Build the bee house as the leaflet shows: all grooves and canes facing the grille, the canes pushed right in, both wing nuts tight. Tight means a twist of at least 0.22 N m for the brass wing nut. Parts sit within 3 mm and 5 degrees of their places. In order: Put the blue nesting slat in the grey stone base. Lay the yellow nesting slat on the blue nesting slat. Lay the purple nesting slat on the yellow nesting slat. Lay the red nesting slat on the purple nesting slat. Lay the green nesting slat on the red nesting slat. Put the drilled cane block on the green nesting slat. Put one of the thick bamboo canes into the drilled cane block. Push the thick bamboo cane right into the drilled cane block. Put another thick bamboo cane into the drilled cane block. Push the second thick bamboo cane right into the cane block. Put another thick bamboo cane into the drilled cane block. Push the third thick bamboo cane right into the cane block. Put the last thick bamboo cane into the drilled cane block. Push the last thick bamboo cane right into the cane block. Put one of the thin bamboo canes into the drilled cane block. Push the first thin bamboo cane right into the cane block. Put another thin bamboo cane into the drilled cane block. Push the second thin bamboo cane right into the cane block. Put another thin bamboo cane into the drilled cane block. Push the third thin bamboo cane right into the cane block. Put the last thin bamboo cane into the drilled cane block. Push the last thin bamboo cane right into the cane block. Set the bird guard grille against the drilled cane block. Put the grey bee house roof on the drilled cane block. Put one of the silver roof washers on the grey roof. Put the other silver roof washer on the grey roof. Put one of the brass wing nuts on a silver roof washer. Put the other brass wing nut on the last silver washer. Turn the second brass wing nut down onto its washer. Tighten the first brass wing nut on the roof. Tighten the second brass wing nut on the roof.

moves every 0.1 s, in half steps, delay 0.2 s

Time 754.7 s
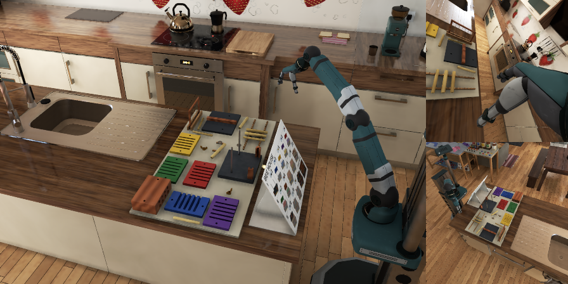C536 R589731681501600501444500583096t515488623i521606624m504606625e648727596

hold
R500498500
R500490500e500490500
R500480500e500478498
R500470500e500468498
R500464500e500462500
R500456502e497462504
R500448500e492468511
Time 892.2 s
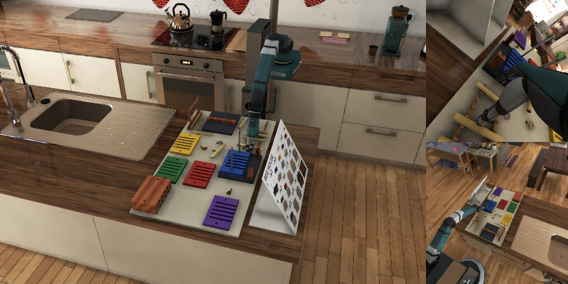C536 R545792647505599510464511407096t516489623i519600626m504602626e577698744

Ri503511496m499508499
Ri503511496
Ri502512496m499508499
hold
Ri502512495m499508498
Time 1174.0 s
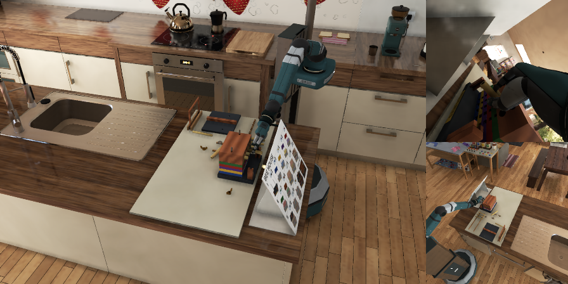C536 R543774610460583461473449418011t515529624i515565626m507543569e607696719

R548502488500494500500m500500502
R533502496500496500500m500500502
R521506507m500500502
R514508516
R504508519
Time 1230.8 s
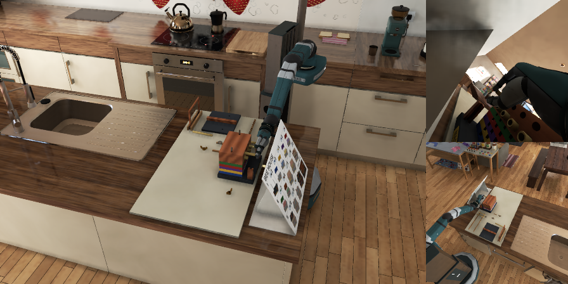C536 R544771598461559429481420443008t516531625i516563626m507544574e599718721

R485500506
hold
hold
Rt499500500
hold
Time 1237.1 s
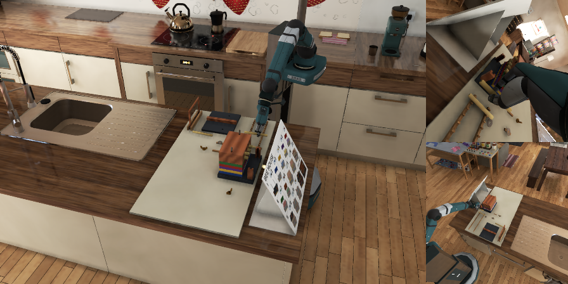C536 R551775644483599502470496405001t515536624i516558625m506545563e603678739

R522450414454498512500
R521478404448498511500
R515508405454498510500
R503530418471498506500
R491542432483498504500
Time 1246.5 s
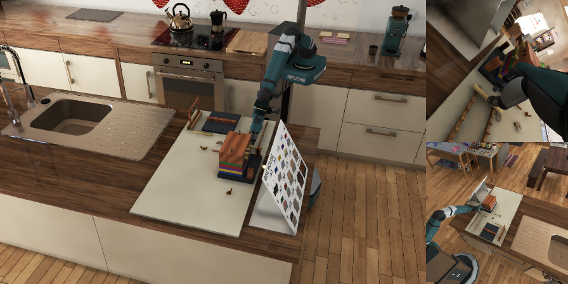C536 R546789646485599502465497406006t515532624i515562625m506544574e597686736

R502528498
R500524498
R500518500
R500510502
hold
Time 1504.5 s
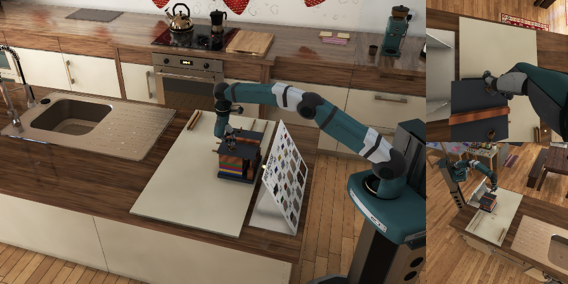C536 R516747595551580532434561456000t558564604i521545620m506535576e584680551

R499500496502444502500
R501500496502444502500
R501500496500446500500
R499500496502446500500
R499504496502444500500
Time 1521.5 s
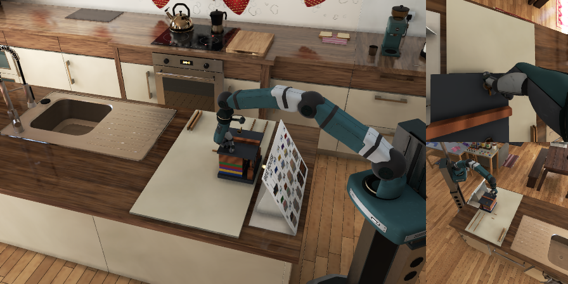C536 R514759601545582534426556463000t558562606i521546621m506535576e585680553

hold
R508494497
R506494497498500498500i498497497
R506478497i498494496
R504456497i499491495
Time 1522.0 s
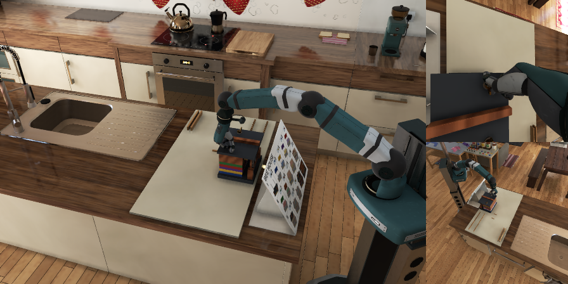C536 R514759601545582534426556463000t559562606i522547620m506535576e585680553

R503446496i501494498
R502458498t499500500i501497500
R500476500i501502502
Ri500501501
R500498500
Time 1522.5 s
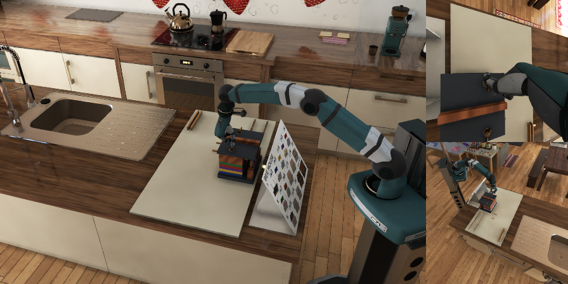C536 R515750601546582534426556463000t556562607i520544619m506535576e586677552

Ri500501500
hold
hold
R498502500
R496502501
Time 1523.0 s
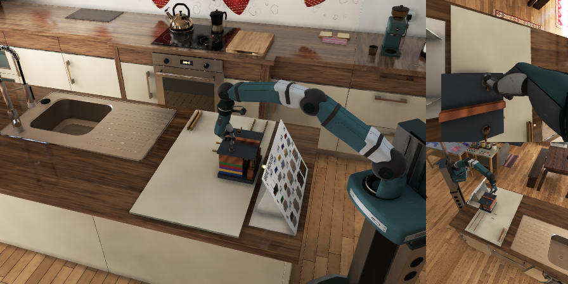C536 R515749601546582534427557462000t556563607i521545619m506535576e586677552

R496502501500498500500
hold
hold
R500500500
hold
R500500500t492499499i499501503m501508497
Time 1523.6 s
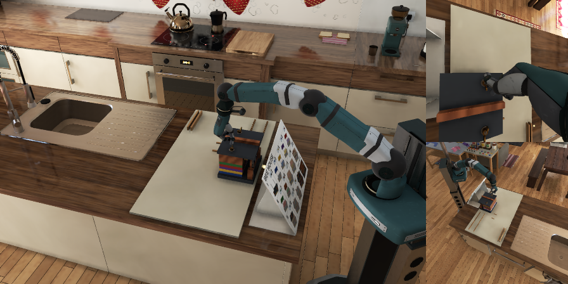C536 R514749601546582534427557462000t556562607i521545619m506535576e586678552

R504490497t474491487i497502505
R509476493t468483476i497502504m500506499
R520450487t478486477i498499501m500503501
R529428482t490489487m500501501
R533418478t494496492i500499500
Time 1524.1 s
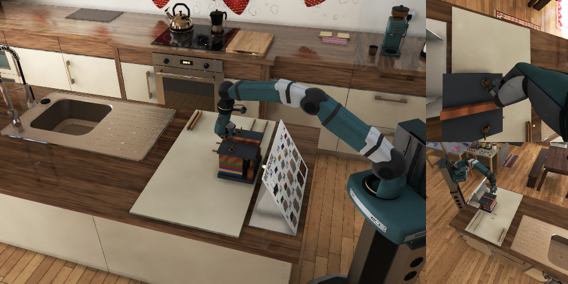C536 R515747600546582534427557462000t532556595i518548625m506542573e586676552

R531420480t497499496i500498500
R524438485t499499498
R515462490t499500498
R507482495
hold
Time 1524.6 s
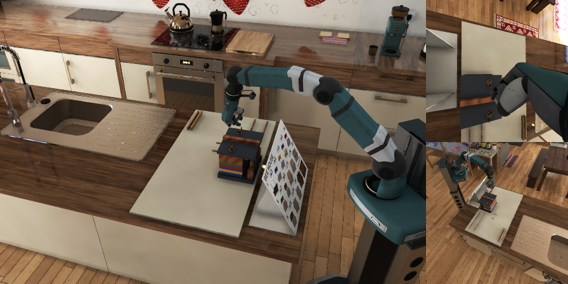C536 R523727595545582535427556462000t522544582i517547624m506543574e595663547

hold
hold
Rt500500501i500503501
Rt500500513i498516504m499501510
Rt497485536i498531505m499508530
Rt495458541i502544501m498535546
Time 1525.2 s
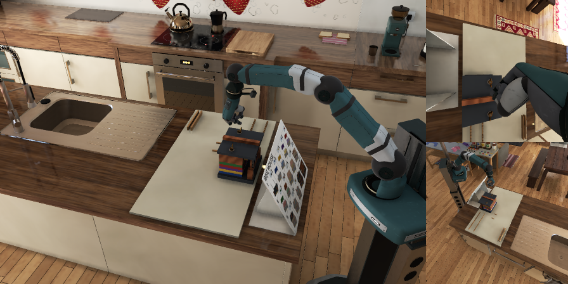C536 R524725595546582534427557462000t521544581i517548625m506543574e596662546

Rt495447527i504538498m499554538
R500498500t498463509i504527496m499547519
Rt499481498i503517496m500527503
Rt500492498m500514500
hold
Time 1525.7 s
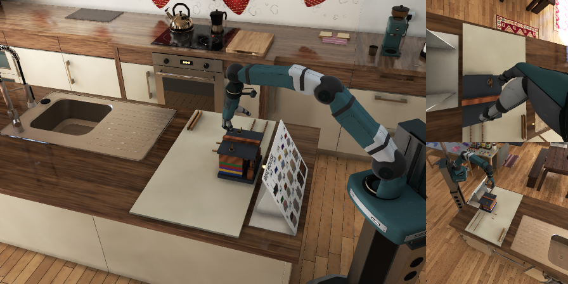C536 R523725595546582534427557462090t516494625i520600626m504596626e596662546

hold
hold
hold
hold
hold
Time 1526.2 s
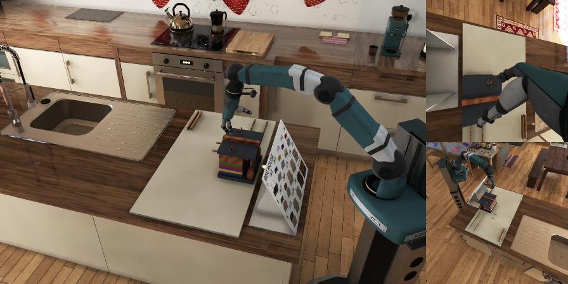C536 R523725595546582534427557462096t516487623i521606624m504606626e596662546

hold
hold
hold
hold
hold
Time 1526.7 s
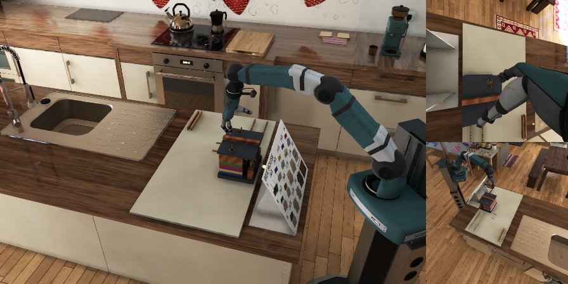C536 R523725595546582534427557462096t516487623i521606624m504606626e596662546

done
